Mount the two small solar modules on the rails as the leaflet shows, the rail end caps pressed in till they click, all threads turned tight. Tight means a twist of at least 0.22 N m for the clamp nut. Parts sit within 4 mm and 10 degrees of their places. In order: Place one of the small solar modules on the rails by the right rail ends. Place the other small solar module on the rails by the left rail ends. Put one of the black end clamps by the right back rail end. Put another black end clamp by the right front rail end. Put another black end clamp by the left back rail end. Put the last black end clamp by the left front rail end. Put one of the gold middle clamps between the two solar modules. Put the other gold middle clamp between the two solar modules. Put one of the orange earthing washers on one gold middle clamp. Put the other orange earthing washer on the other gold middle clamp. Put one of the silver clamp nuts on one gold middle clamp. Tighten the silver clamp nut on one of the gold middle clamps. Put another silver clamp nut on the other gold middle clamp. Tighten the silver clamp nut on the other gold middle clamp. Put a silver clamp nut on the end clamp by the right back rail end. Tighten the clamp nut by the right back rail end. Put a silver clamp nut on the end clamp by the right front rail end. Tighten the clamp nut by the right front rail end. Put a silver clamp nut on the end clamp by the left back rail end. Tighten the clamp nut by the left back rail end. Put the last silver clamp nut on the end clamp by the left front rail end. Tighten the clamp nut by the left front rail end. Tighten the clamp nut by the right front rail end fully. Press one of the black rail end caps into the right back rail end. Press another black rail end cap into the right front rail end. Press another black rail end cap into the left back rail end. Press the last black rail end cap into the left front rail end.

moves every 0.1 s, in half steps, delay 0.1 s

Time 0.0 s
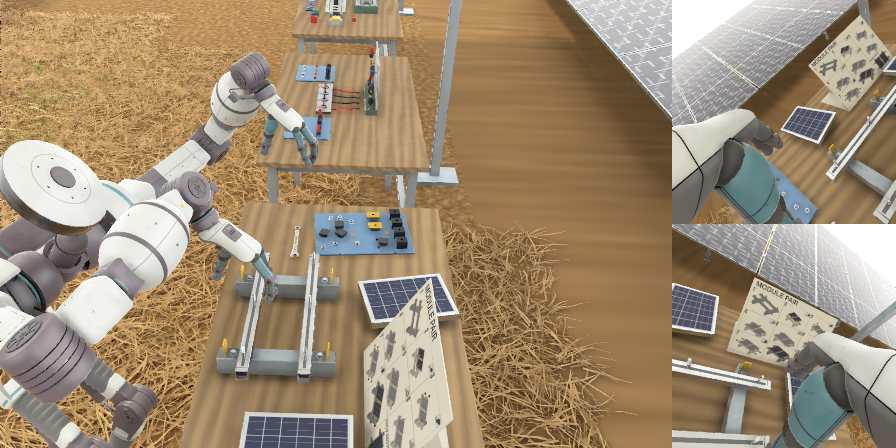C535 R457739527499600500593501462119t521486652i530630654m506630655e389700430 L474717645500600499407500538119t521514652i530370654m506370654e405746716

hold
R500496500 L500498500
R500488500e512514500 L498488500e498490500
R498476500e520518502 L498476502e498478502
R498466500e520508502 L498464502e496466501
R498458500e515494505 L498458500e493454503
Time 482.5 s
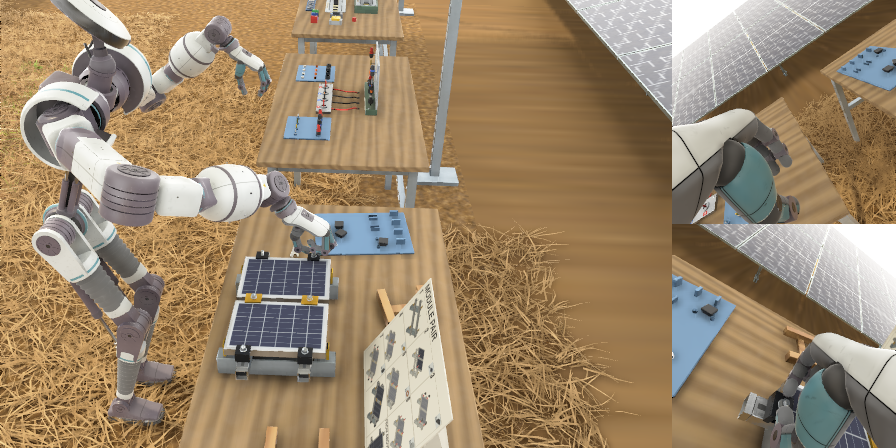C535 R494784614500600500598500483006t524538634i527575635m509554592e397686537 L429740815500600500400500503040t521472653i533411655m509412655e321758842

Rt500504500i500495500
Rt500504500i500495500
Rt500504499i500500499
Rt500504500
Rt501503498i501495497
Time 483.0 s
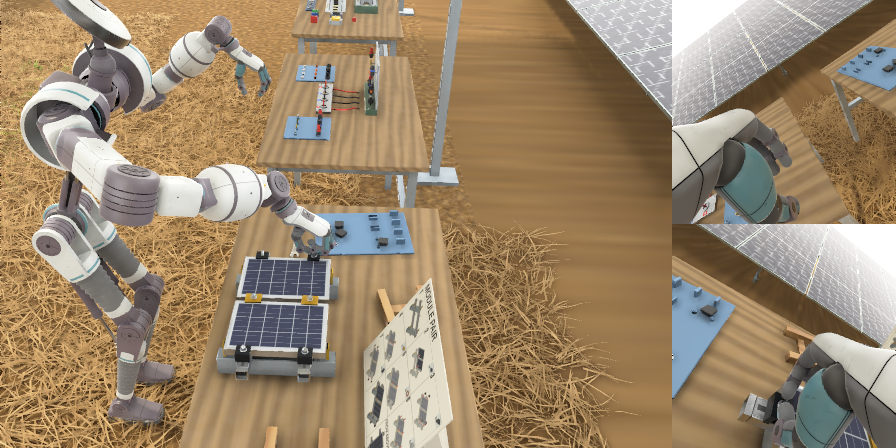C535 R494784614500600500598500482000t524544634i527572636m509554592e397686537 L430740815500600500400500503040t521472653i533411655m509412655e321758842

Rt502511494i503485493m500500497
Rt503519489i505477487m500499496
Rt503523486i505476484m500500496
Rt503524486i505475484m500500496
Rt504524485m500500496
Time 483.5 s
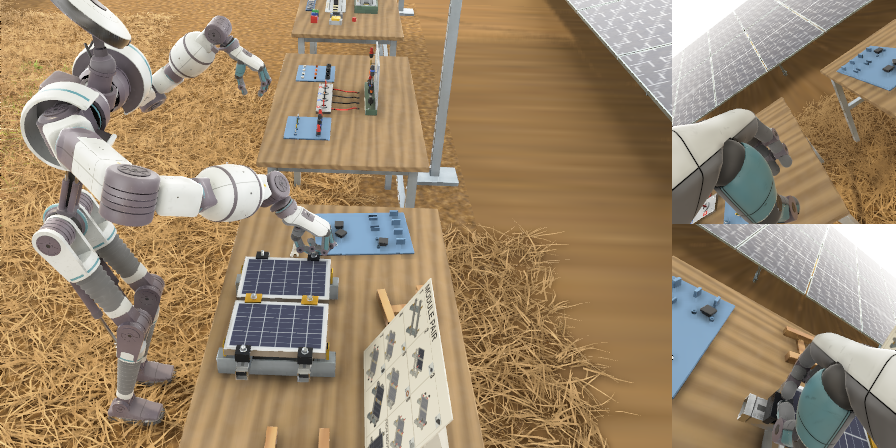C535 R494784614500600500598500482000t524543634i527571636m509554587e397686537 L430740815500600500400500503040t521472653i533411655m509412655e321758842

Rm500500496
R498502500500502502500m500500496
R498502500500518502500e514496511
R498502500500534500500m500500496
R496502499500542500500
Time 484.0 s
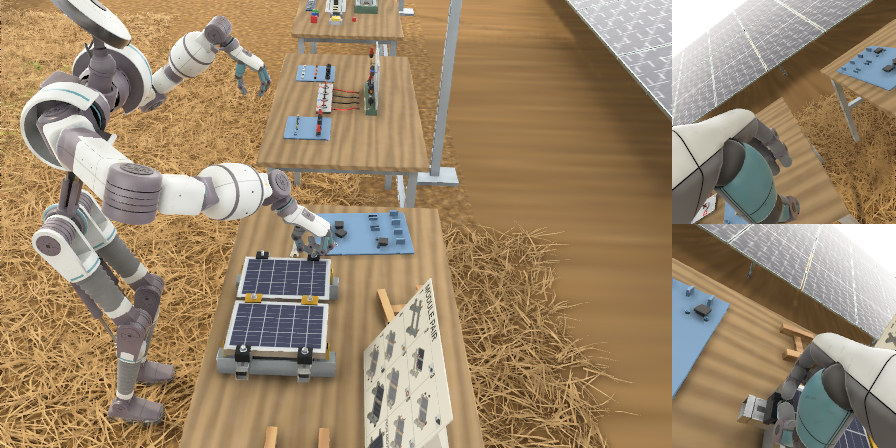C535 R494784614500600500597500474000t523543634i527570637m509554582e398685538 L429740815500600500400500502040t521472653i533411655m509412655e321758842

R494502499500544500500e528500523
R492502497500546500500m500502499
R491502496500546500500
R491502496500546500500e530502526
R489502496500546502500e533500530
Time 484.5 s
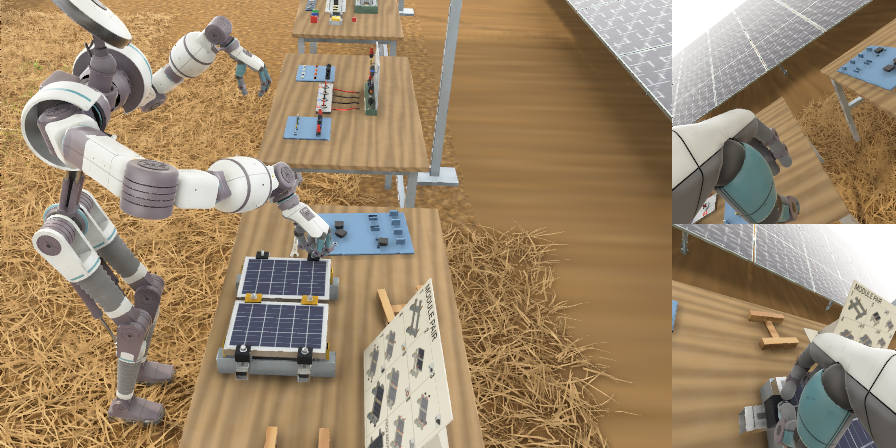C535 R494784614501600501577500436000t522544634i528570637m509556579e407686545 L430740815500600500400500502040t521472653i533411655m509412655e321758842

R487502496500546502500e531502530
R486502498500546502500e531506530
R484502497500548500500e529508530
R484502499500544502500
R484502499500530502500
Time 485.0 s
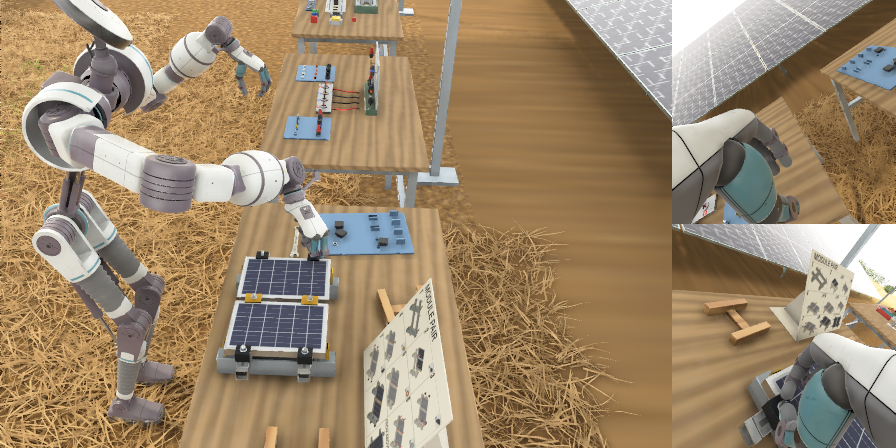C535 R494784614501600501549500413000t521544634i528571637m509556579e413687551 L430740815499600500400499502040t521472653i533411655m509412655e321758842

Rt506522487m500500499
hold
Rt506521487
Rt505516491i503481488
Rt502506497i501493496
Rt500499500i500501500
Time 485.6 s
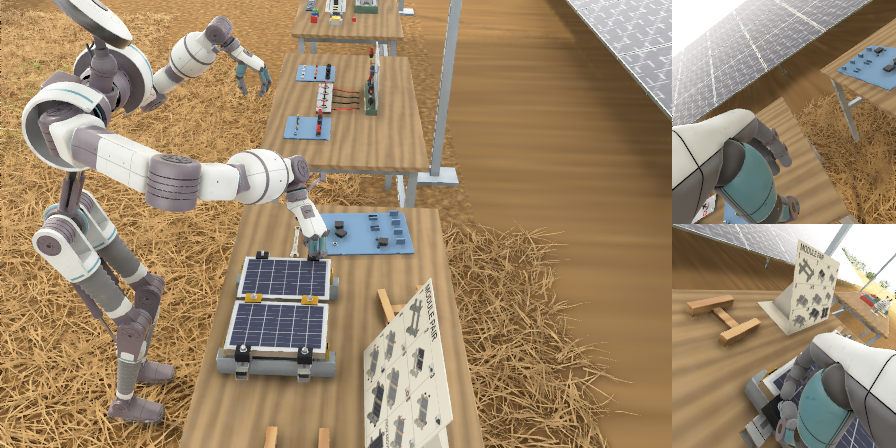C535 R494784614500600500541500409000t521546633i528570637m509556578e416688554 L430740815499600500400499503040t521472653i533411655m509412655e321758842

hold
Rt499498501
Rt500497501i500501500
Rt500496500i500503499
Rt501493500i499507499m500499504
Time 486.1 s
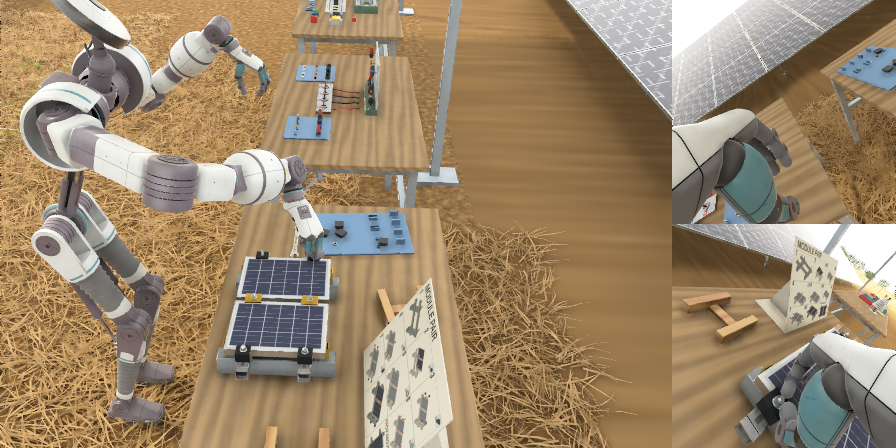C535 R492784614500600500541500409000t521544633i528573637m509556578e415688553 L429740815500600500400500503040t521472653i533411655m509412655e321758842

Rt501491500i498510498m500498508
Rt502489502i498509499m500499511
Rt502494500i499505499
Rt501498500m500501506
hold
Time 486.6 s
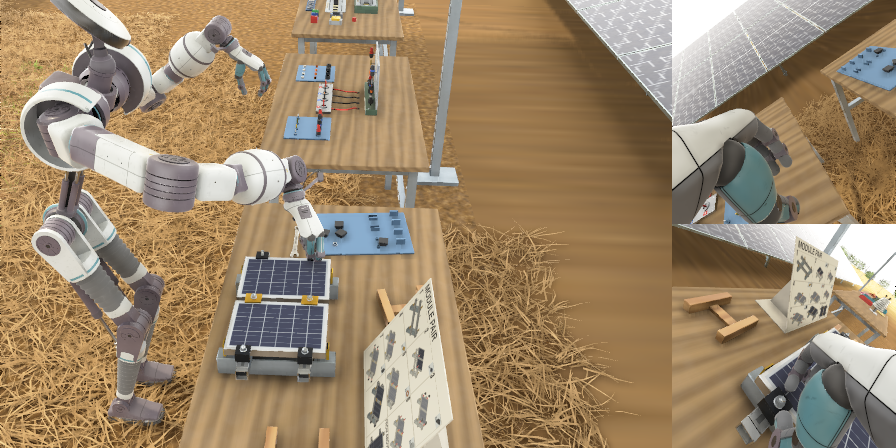C535 R492784614500600501541500409016t524532633i526584635m509554590e415688553 L429740815500600500400500503040t521472653i533411655m509412655e321758842

hold
Rm500500501
hold
R500494500
R500486500500498500500
R503470507500492500500
R505456517500484500500t501502500i500498500
